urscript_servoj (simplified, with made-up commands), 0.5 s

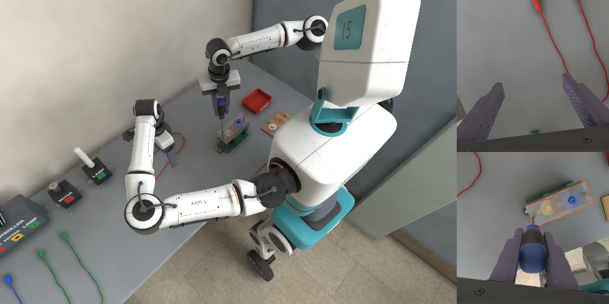R joints 122 -10 -102 66 -54 88 96, 417 113 262, 0 1 -100, -41 -91 -1, 29. L joints 115 69 -104 105 -80 96 -51, 426 367 186, 0 0 -100, 100 6 0, 87. Torso joints 384. Base. Camera -112 483 1006, 42 -32 -85, -62 -78 -2
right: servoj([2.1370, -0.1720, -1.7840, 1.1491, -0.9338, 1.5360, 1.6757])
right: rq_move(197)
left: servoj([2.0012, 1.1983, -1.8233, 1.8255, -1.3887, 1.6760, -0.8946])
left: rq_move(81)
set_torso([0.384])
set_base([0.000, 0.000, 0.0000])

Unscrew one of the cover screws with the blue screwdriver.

right: servoj([2.1911, -0.1849, -1.8769, 1.1635, -0.8382, 1.4721, 2.3239])
right: rq_move(255)
left: servoj([2.0008, 1.1986, -1.8235, 1.8258, -1.3891, 1.6752, -0.8947])
set_base([0.000, 0.000, 0.0001])
